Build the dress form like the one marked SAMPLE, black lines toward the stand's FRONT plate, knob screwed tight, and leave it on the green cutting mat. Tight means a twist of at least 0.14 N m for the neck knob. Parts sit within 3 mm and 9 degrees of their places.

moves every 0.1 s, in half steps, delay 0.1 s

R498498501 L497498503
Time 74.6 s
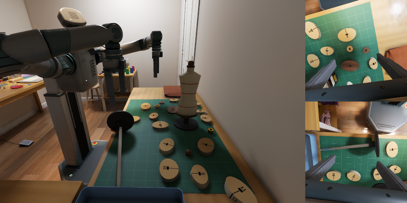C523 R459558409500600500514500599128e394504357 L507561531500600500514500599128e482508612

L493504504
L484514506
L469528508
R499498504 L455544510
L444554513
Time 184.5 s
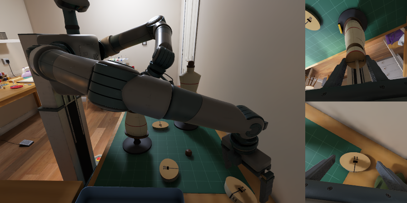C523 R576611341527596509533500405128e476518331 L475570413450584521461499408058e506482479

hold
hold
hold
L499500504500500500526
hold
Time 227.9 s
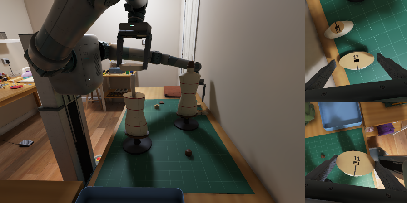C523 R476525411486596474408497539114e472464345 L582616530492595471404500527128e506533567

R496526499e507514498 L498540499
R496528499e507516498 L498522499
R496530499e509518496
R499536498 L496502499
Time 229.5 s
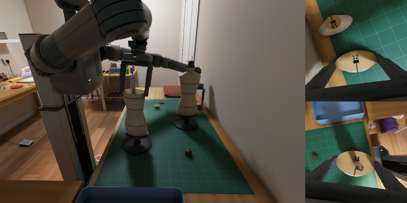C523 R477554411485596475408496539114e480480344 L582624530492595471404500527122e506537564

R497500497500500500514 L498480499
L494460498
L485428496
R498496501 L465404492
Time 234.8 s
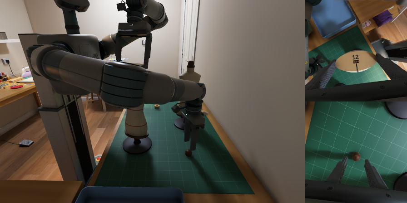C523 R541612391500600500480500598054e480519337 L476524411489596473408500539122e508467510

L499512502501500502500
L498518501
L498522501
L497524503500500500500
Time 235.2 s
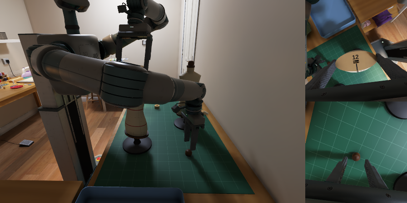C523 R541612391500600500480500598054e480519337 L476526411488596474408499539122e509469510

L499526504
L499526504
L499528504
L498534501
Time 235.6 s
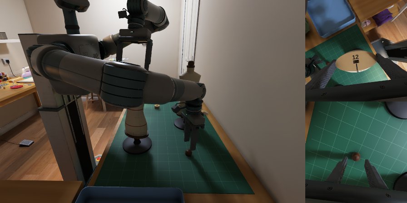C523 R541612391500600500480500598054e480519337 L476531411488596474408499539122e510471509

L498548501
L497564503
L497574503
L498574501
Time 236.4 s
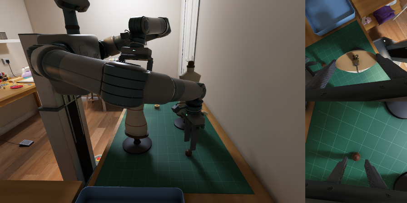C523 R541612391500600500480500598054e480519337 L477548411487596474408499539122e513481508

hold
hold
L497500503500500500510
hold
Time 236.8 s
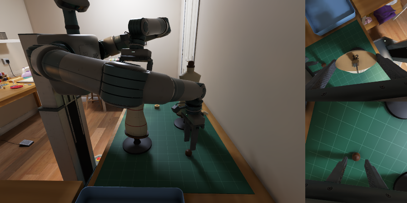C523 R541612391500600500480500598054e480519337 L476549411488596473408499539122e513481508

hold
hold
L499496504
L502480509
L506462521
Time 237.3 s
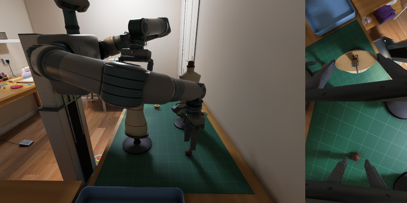C523 R541612391500600500480500598054e480519337 L476549411488596474408499539128e513481508

L518450547502506499500
L529448579506512495500
L541468610510520495500
L551492632512524493488
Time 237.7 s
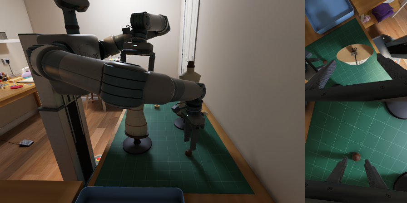C523 R541612391500600500480500598054e480519337 L480542421488596476410500544128e513478518

L557518640512528493500
L561534641515530492477e504534614
L565544640515532490500e500538608
L569550637516534488488e496538607
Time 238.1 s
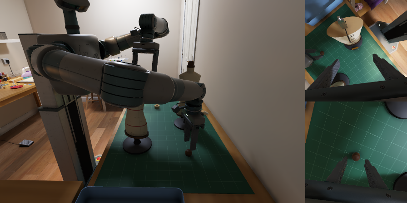C523 R541612391500600500480500598054e480519337 L488545440489598483417500555103e514481532

L572554631516536488500e494544600
L577560629517536486488e490544597
L583562624515538484500e487544588
L586564621516540482500e484544583
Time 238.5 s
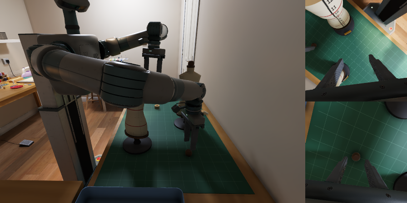C523 R541612391500600500480501598054e480519337 L501555464494600494431500572079e511489552

L590566614514542481500e482548582
L595568609514544481500e480546575
L599570602512544481500
L606572595510544480500
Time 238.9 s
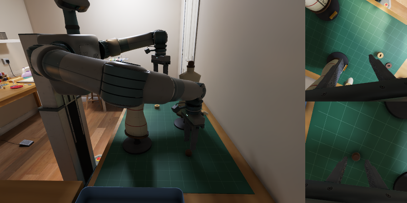C523 R541612391500600499480501598054e480519337 L514564480502600501447500585079e509494562

L610574586508542479500
L614574579508540479500
L617576570506538481500
L622576561506536481500e487546532
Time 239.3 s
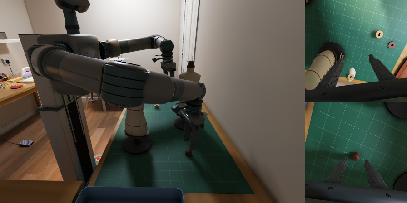C523 R541612392500600499480501598054e480519337 L531576494512599504468500595079e504502573

L628576548503534482500e493544517
R498498499 L629578536503532482500e501542504
L633576522501530484500e507544490
L635576510500528485500e517542472
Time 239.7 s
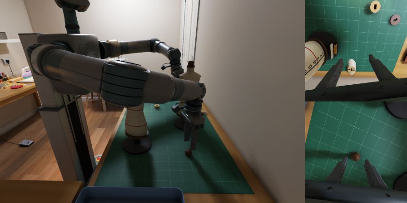C523 R541612392500600499480501598054e480519337 L550589502521598503486500599079e502509577

Re505500506 L637574496500526485500
L637570481500522487500
L628568467499516489500
L616566459
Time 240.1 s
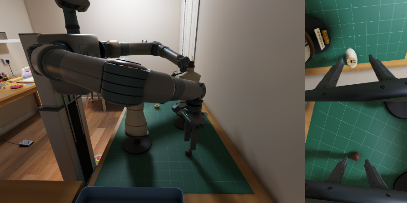C523 R541612391500600499480501598054e481518337 L574602502527596500501500600079e507517569

L589558459
L564546465
L534530475
hold
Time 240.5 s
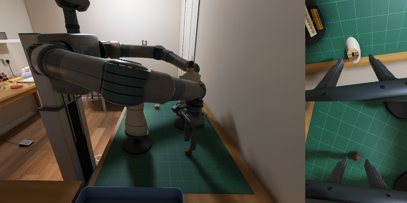C523 R541612391500600499480501598054e481518337 L587611497529596499503500600079e511523558

L504504493
hold
hold
hold
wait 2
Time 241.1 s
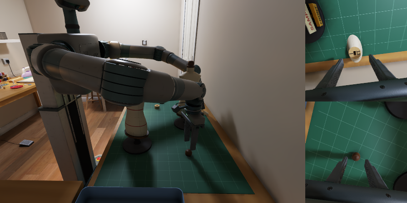C523 R541612391500600499480501598054e481518337 L588612497529596499502500600079e512523557

L499496498
L499496496
hold
hold
hold
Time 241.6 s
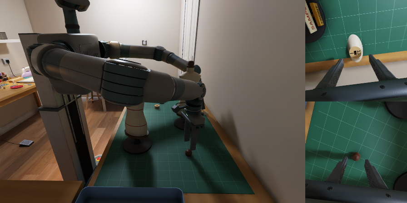C523 R541612391500600499480501598054e481518337 L588612496529596499502500600079e512523557

hold
L498516501
L498534501500498500500
L498554501
L500560500
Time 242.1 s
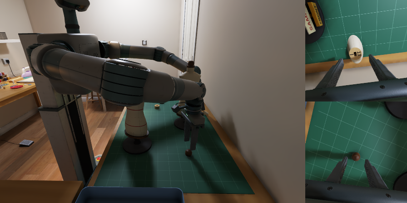C523 R541612391500600499480501598054e481518337 L588615496529596499502500600079e512525556

L498554501
L499540502
L498524501
hold
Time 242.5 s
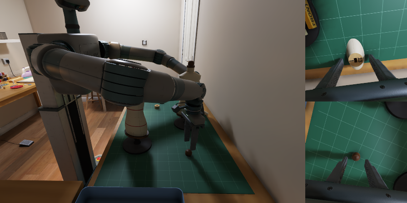C523 R541612391500600499480501598054e481518337 L588623496529596499502500600079e512530554

hold
L498500499500500500473
hold
hold
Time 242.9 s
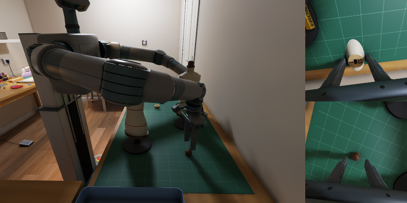C523 R541612391500600499480501598054e481518337 L588624496529596499501500600054e512531554

L496498499500500500497
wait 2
L498494501
L498480501
L498460501
L494430507500490500500
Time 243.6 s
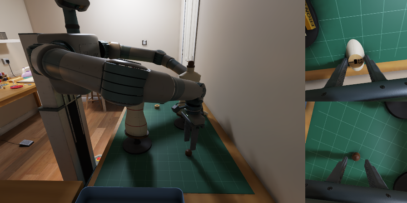C523 R541612391500600499480501598054e481518337 L588624496529596499502500600053e512530554

L486404513500480500500
L470384525500468500500
L453374534500462500500
L434374541500456500500
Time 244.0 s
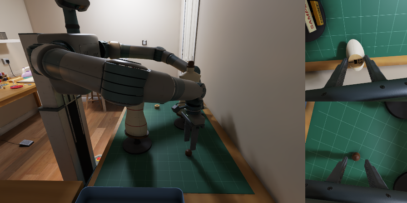C523 R541612391500600499480501598054e481518337 L586611498529596502493500600053e511523558

L420378545500452500500
L410386545500450500500
L405392539500448500500
L404398530501448502500
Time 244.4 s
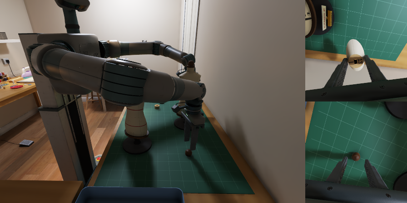C523 R541612391500600499480501598054e481518337 L573590505528595510466501594053e507510569

L403402520501448502500
L404408509501448502500
L406414502501448502500
L409418492501448502500
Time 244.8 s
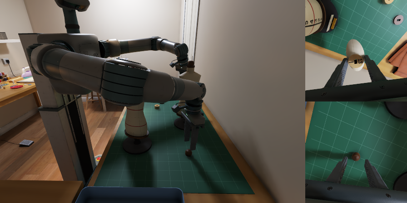C523 R541612391500600499480501598054e481518337 L560576507525595516444501583053e505505572

L413422485502446501500e505452476
L416426475500446500500
L419428470500446500500e508438459
L421430464499448502500e506426452
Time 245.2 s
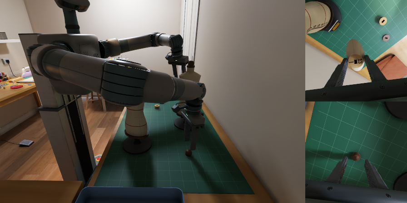C523 R541612392500600499480501598054e481519337 L547564505520595523423501563053e505497570

L422432459501448502500e504414445
L426436455501448502500e501412440
L429436450499448502500e501424438
L432438447500448500500e500428435
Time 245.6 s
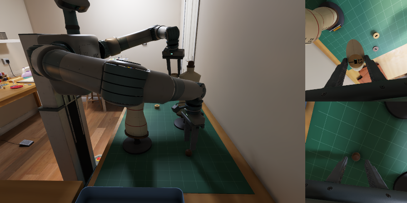C523 R541612391500600499480501598054e481518337 L534552498511595528407500535053e506481560

L433442443500448500500e495424432
L434444439500448500500e493428431
L436444435499448502500e494438429
L435446431499448502500e495450430
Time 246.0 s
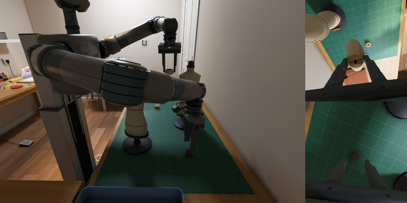C523 R541612391500600499480501598054e481518337 L525544489504595530401501511053e505472552

L438446428499448502500e494454427
L437448423500448500500
L439448418500448500500
L438450413500448500500
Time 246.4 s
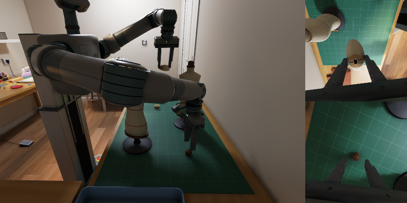C523 R541612391500600499480501598054e481519337 L515535476494595529402500479053e504462538

L437452409500448500500
L436454404498448499500
L435454400498448499500
L433458393498448499500e478464410
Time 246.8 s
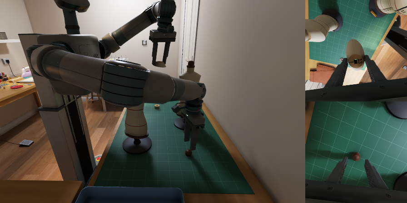C523 R541612391500600499480501598054e481518337 L506528461486596526412500452053e502456526

L431460386498448499500e474464405
L427464379500450500500e469466399
L424468374500450500500e468472397
L421478371499452502500e466480394
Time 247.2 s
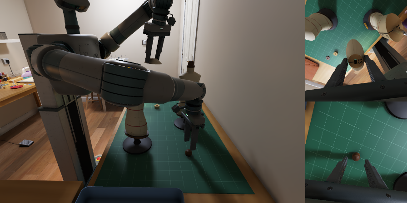C523 R541612391500600499480501598054e481518337 L497522445481596522427501432053e499451514

L420488373498452501500e469490399
L418502382498456499500e475502405
L420512395498460499500
L430520419498468499500
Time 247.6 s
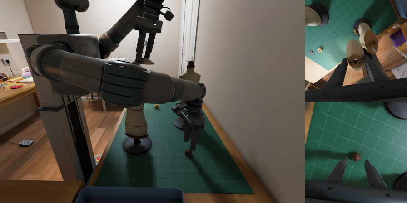C523 R541612391500600500480500598054e481519337 L486520424475596516447501415053e494448498

L444522442498476501500
L463516468
hold
hold
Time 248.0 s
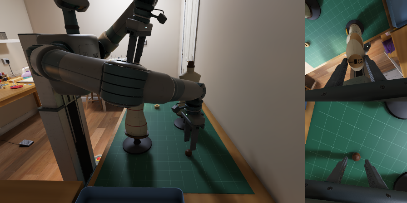C523 R541612391500600500480500598054e481518337 L476523412473596512460500408053e491448489

L496500501500498500500
hold
hold
L497500503
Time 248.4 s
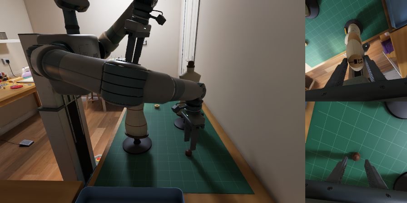C523 R541612391500600500480501598054e481518337 L476524412473596511461500408053e491448488

L496504505
L496510505500498500500
L496518505
L497522503
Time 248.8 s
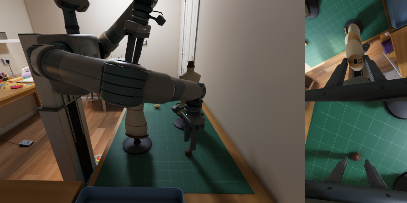C523 R541612391500600500480500598054e481518337 L476524412473596511462500408053e491448489

L499526504500500500500
L499528504
L499530504
L497534503
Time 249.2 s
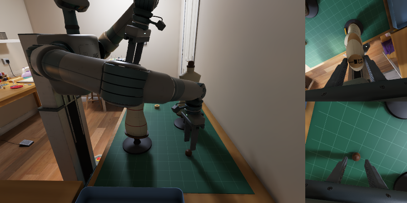C523 R541612391500600500480500598054e481518337 L476529412473595511462500407053e493450488

L498540501
L498552501
L498562501
L498560501
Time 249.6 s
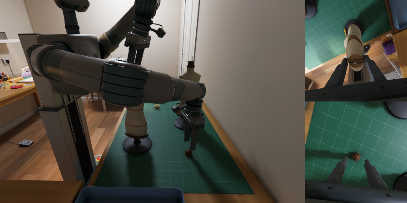C523 R541612391500600500480500598054e481518337 L476535412473596512462500407053e494452487

L498548501
L497530503
L497514503
hold
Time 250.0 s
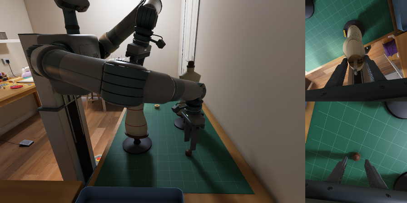C523 R541612391500600500480500598054e481518337 L476543412473595512462500407053e496456486

hold
L499500502500500500528
hold
hold
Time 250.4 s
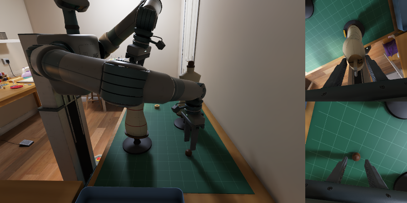C523 R541612391500600500480500598054e481518337 L476544412473595512462501407081e497457486

hold
L497494503
L504480501
L513460498
L532434499499502498500
